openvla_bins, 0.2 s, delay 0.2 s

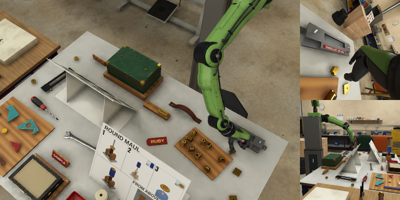R 405 221 1393, 13 85 51, 96 -24 15, 22, tips 15 21 124, 15 72 125, 7 43 74, -10 40 66. Base. Camera 2150, -1 -58 -81

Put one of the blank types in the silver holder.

127 128 130 123 128 125 57 128 128 128 128 128 128 128 128 128 128 128 128 128 128 128
